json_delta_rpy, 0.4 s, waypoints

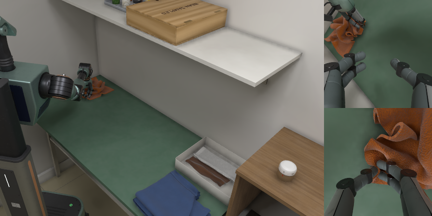R 657 -95 22, 9 8 -99, 90 -44 5, 0, tips 0 -8 146, 12 6 148, -12 6 146. L 505 94 137, 35 -55 -76, -91 0 -41, 46, tips 0 32 145, 12 -31 147, -12 -31 147. Base. Camera -1070 -880 1243, 81 12 -58, 17 -98 4

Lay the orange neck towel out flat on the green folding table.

{"right": {"position": {"x": -26.1, "y": -3.3, "z": 18.6}, "rotation": {"roll": 0.7, "pitch": -0.3, "yaw": 6.2}, "thumb": {"thumb_x": 0.0, "thumb_y": 21.2, "thumb_z": -11.5}, "index": {"index_x": 0.0, "index_y": -18.0, "index_z": -8.9}, "middle": {"middle_x": 0.0, "middle_y": -13.3, "middle_z": -6.2}}, "left": {"position": {"x": -0.2, "y": 0.1, "z": 0.1}, "rotation": {"roll": 0.1, "pitch": 0.0, "yaw": 0.0}, "thumb": {"thumb_x": 0.0, "thumb_y": 0.1, "thumb_z": 0.0}, "index": {"index_x": 0.0, "index_y": 0.2, "index_z": 0.0}, "middle": {"middle_x": 0.0, "middle_y": 0.1, "middle_z": 0.1}}, "base": {"forward": 0.0, "left": 0.1, "turn_left": 0.0}}
